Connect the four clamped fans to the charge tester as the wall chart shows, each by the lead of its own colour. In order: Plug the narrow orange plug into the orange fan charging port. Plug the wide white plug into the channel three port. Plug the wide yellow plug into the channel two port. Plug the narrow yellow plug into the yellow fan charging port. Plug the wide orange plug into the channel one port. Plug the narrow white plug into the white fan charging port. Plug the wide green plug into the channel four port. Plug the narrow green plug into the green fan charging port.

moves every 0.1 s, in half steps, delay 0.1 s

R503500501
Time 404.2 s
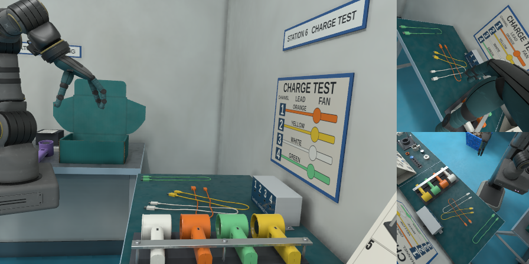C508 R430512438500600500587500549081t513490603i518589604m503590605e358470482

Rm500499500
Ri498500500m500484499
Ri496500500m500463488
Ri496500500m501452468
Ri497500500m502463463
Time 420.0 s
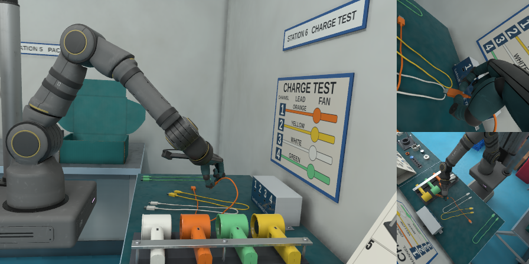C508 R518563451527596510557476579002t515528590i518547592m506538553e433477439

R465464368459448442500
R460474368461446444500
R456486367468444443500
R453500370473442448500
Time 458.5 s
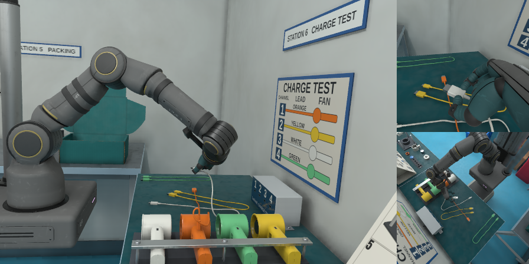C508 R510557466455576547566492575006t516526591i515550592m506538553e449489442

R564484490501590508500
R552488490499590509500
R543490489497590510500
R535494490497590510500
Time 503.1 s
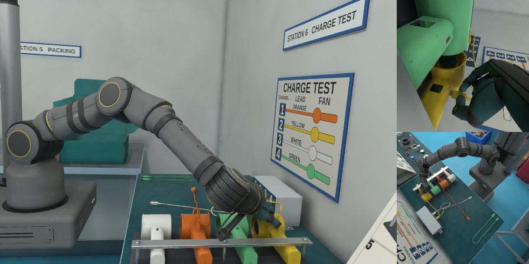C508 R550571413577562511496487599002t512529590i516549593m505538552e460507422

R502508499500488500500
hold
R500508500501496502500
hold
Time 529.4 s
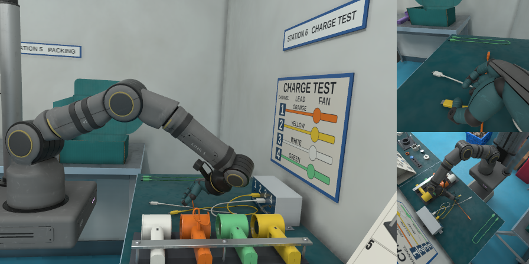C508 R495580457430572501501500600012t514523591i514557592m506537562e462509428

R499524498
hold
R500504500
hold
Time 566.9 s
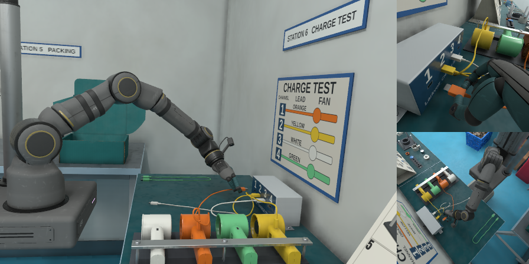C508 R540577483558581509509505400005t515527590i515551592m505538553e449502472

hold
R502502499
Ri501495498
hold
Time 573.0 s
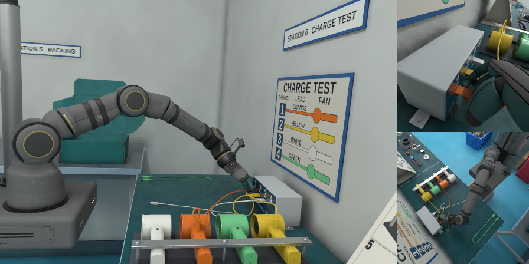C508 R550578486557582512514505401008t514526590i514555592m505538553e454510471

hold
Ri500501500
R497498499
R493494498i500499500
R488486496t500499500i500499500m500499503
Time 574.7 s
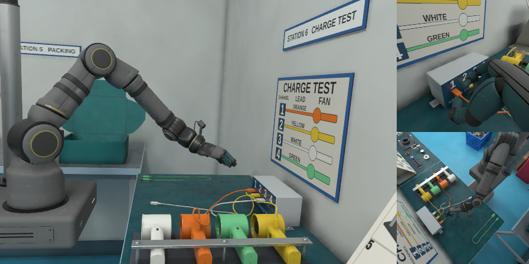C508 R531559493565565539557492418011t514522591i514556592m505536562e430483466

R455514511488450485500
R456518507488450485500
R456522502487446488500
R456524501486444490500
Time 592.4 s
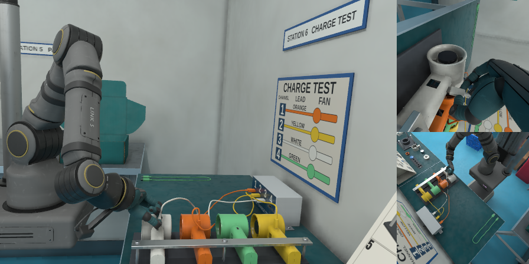C508 R487570406577563511492493599003t515527590i515550592m506537562e435481422

R499500498t500502498i501496497m500500499
R497502499t500506497i501494496m500500497
R497502497t501509496i502492496
R495500498i501492497m500500497
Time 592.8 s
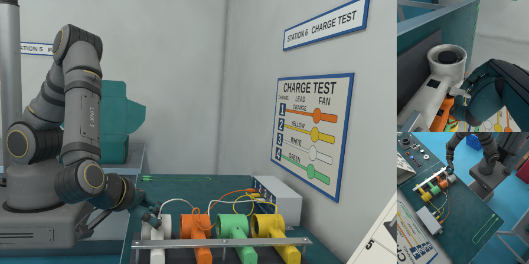C508 R486570405577563511492493599002t514527590i516548590m506537560e435481422

Rt501508497m500500497
Ri501492496
Rt501509497i502491496m500500497
Rt501509496
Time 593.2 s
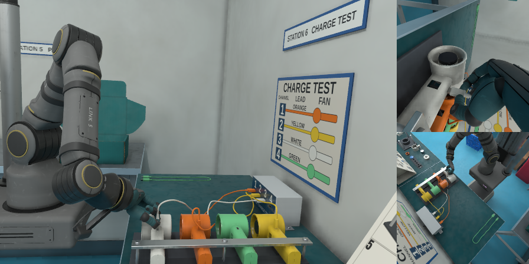C508 R486570405577563511492493599002t514528590i515548591m506537557e435481422

hold
Rm500500498
hold
R502502499500504500500t502514493i502486491m500501498
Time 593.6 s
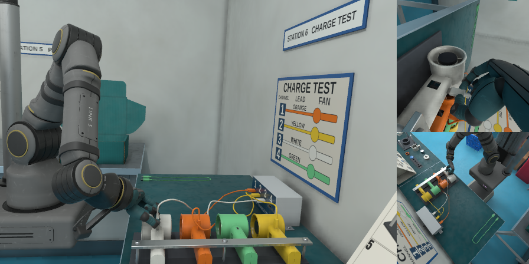C508 R486570405577563511492493599002t514528590i517548592m506537555e435481422

R502504499500512500500t503520488i503481486
R500506500500516500500t503520487i503480485
R498506501500516500500t504521487i505480485
R497506499500506500500
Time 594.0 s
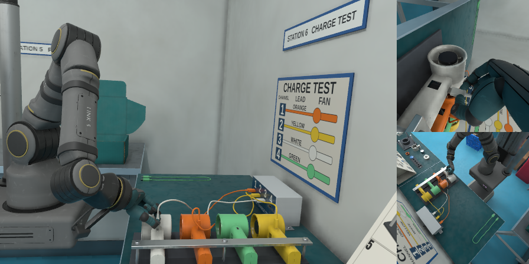C508 R486570405578563506498493600002t514529590i515548592m506538553e434480423

R499506498500494500500
R502506499500482500500
R504508501500478500500
R506508500500482500500
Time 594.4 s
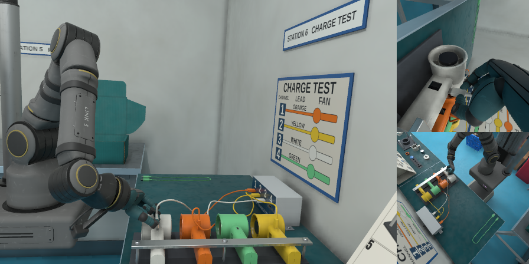C508 R486570405578562509494493600001t513529590i515548592m506538553e435481422

R506510500500494500500
R504510501500506500500
R501510502500518500500
R498508501500522500500
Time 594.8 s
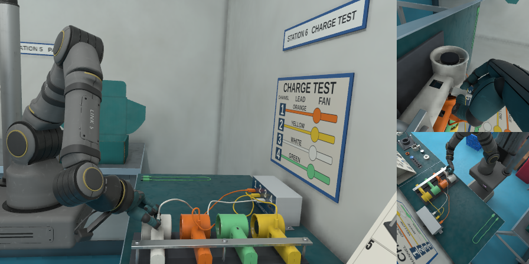C508 R486570405577562511492493599001t513529589i515548592m506538553e436481422

R496510499501518502500
R496510499501506502500
R497510499501492502500
R502510499500482500500
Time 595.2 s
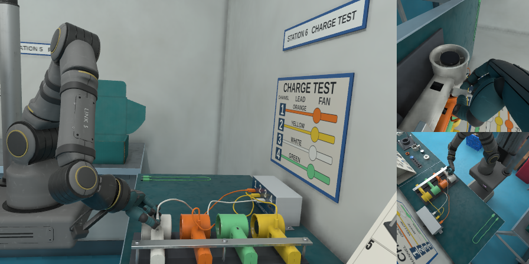C508 R486571405578562505500493600001t511530589i515548592m506538553e434480422

R504508499500478500500
R504508501
R502508499500500500500
R503508501500508500500
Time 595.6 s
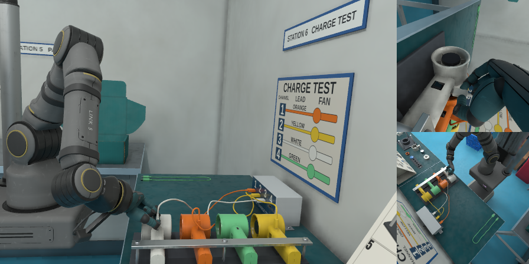C508 R486571405577562512490493599001t511530589i515549592m506538553e436482421

R500508500500510500500
hold
hold
hold
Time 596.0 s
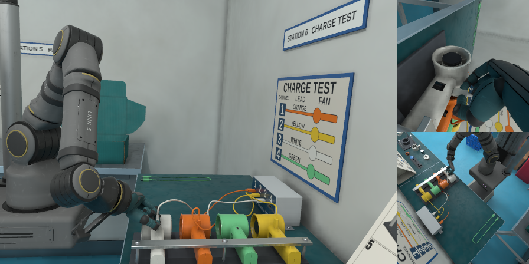C508 R486571405578562509494493600001t512530589i515548592m506538553e436482421

R502504499501506502500
R502506499501510502500
R500506500500512500500
R498506501
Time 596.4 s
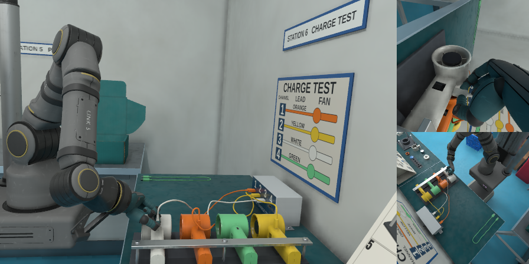C508 R486571405578563506498492600001t512530589i515548592m506538553e435481422

R498508501500498500500
R500508500500486500500
R502510499501478502500
R504510501501478502500
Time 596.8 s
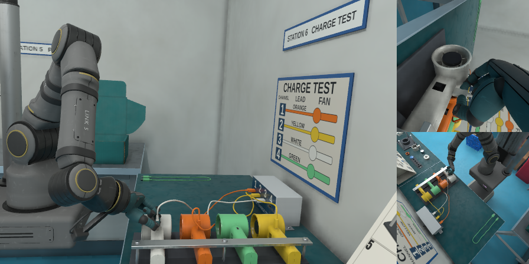C508 R486572405578562508496493600001t512530589i515548592m506538553e436482421

R504510501501488502500t506519489i505479484
R504510501500498500500
R503508501500508500500
R501508502500510500500
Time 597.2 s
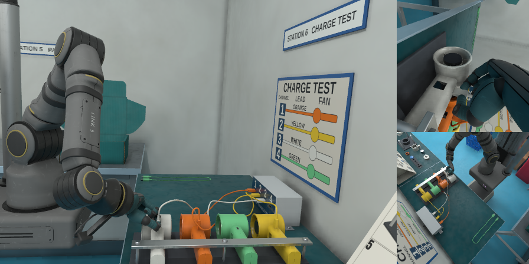C508 R486572405577563513490492599001t512530589i515548592m506538553e437483421

R498508501
hold
hold
R500508500
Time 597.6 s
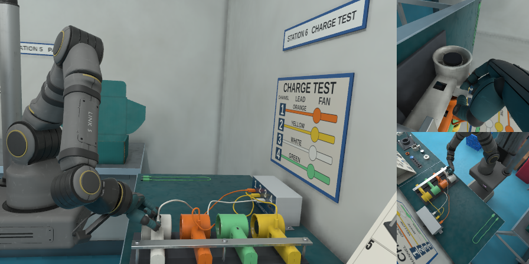C508 R486572405578562510494492600001t511530589i515548592m506538553e436482421

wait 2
Rt504510495i503488493
R500506500t499500500i500499500
R500502500t500499500i500501500
R500498500500502500500t501498500i500502500
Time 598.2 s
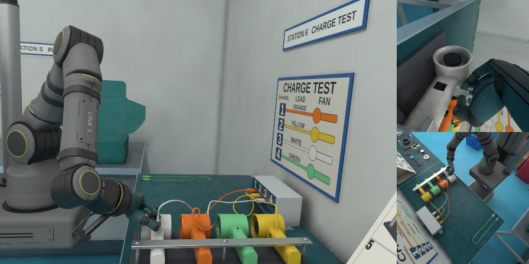C508 R486572405577563510494492600002t510529589i515549592m506538553e436482421

R494490500t501498500i500502500
R487484498t501497500i500503500
R472472497t501492501i499508499m500499503
R461460497t502493501m500499506
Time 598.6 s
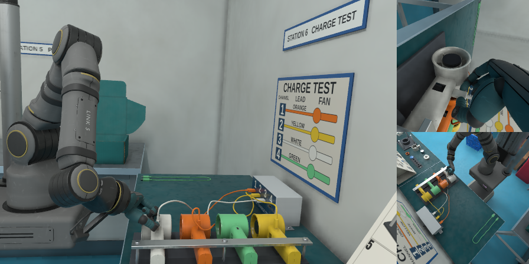C508 R484571405578562509495492600007t511525589i515552592m506538553e434480422

R447442495t502497500m500498506
R442426497501498502500t502500500m500500505
R444422511506496511500m500500504
R455430530514492523500
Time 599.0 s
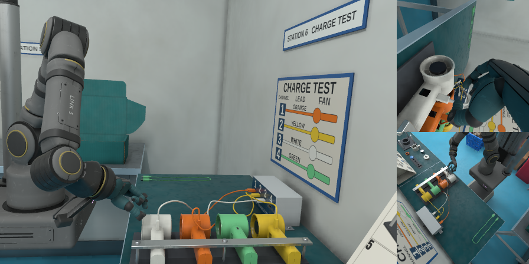C508 R477563404578562509495493600014t513521590i514558592m506536559e426476424

R470452559525486540500
R481476587534478556500
R489494610536472566500
R493504627535468570500
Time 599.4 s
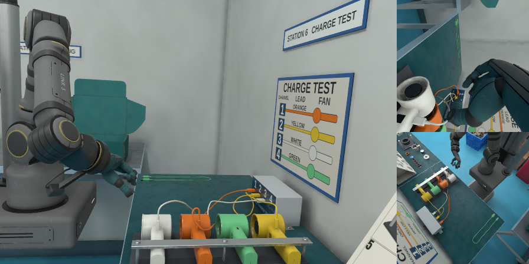C508 R470554415560576524490477597014t514521590i514558592m506536562e417472429

R494506642529464570500
R494508653522464569500
R494506659512464564500
R495508663503468558500
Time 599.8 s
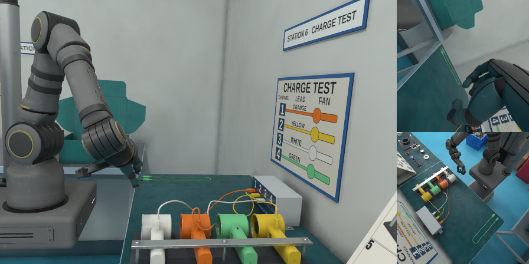C508 R468555435526587543485460590014t514521590i514558592m506536562e420473432

R496510666494472551500
R497514668487474547500
R497518668478478541500
R499522668475482538500
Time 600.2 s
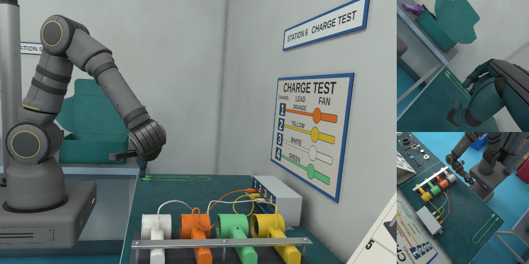C508 R466557465487590541483457589014t514521590i514558592m506536562e424474439

R500526670470488536500
R500530670467490533500
R500534670464494531500
R499536668462496530500
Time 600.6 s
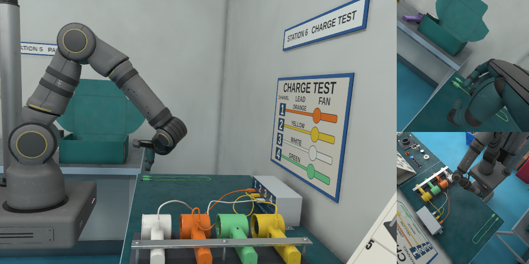C508 R464562491465591522483470594014t514521590i514558592m506536562e431477449

R499540668462500530500e549554593
R500544663461502528500
R500554646464504525500
R500564621471504521500
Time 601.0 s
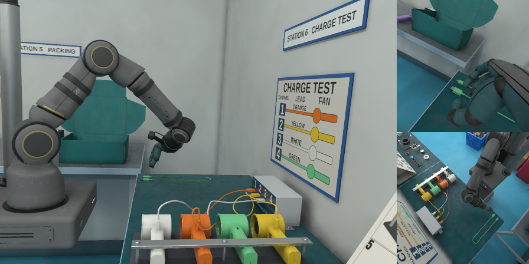C508 R463567514451587504484487598014t514521590i514558592m506536562e437484460

R501574582481504513500
R501576546
R502564518496502501500
R504544505
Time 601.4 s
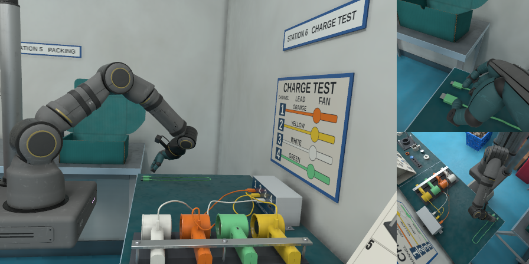C508 R463580530443582492486500599014t514521590i514558592m506536562e444497473

R503524501
hold
hold
R501500497
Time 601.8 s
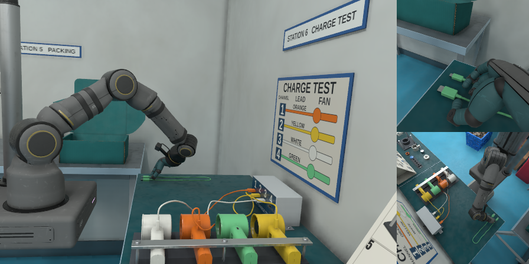C508 R463584531443582492487500599014t514521590i514558592m506536562e445499474

hold
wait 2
R494500500
R487502500500498500500
R479506501500496500500
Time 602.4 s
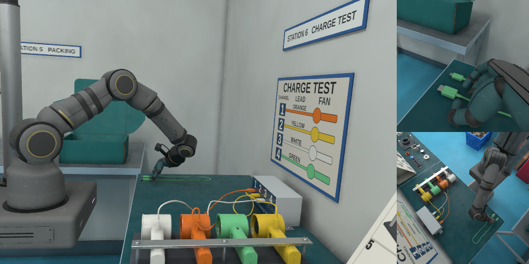C508 R462584531443582492486500599014t514521590i514558592m506536562e445499474

R477510502500494500500
R484516501
R492518501
R497516499
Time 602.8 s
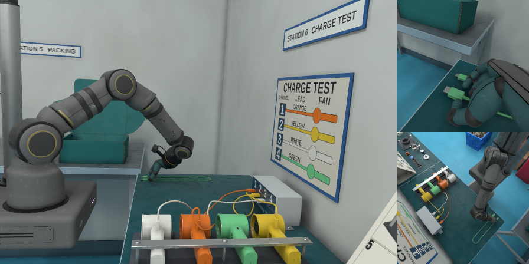C508 R459587531443582491484500599014t514521590i514558592m506536562e444500474

R499512498
R499506498
hold
hold
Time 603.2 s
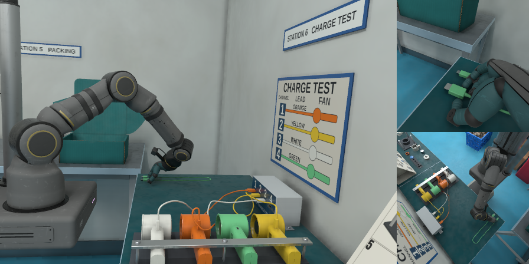C508 R459588531443582491484500599014t514521590i514558591m506536562e445500475

R499502498
R499504498
Ri500500501
Rt500500501
hold
hold
R499504498t500505500i500495500
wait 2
Ri501496500
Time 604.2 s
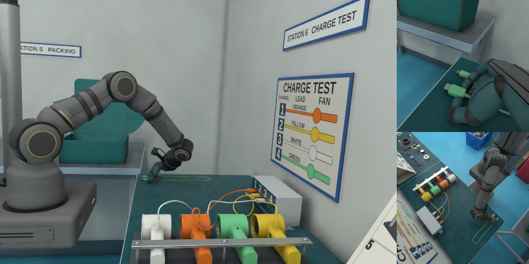C508 R459588531443582491484500599008t515524590i515553591m506536562e445500475

Rt499502500i500496500
Rt499502500i500496500
Rt499499500i500499500
Rt499501499i500498499m500500499
Rt500504498i501496498m500500497
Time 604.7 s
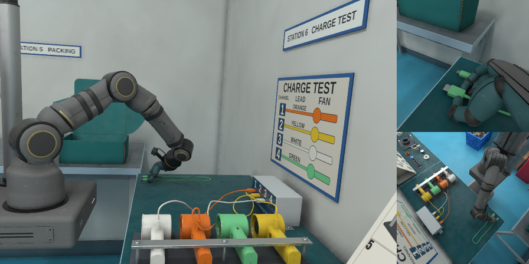C508 R459588531443582491484500599006t515525590i515551591m506536562e445500475

hold
Rt500506498i501495498m500500497
Rm500500497
hold
Rm500500497
R499500498
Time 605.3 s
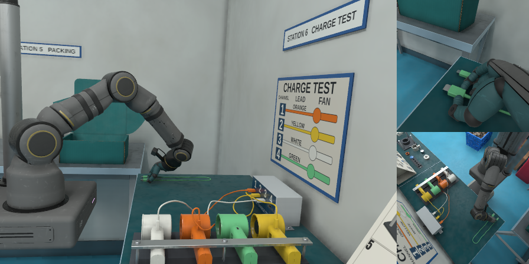C508 R459588531443582491484500599005t515526590i515551591m506537556e445501475

R499498498
R499494498i501494498m500500498
R499488498
R499482498t500503499i500496499m500501498
R501476497t500502500i500498499m500501499
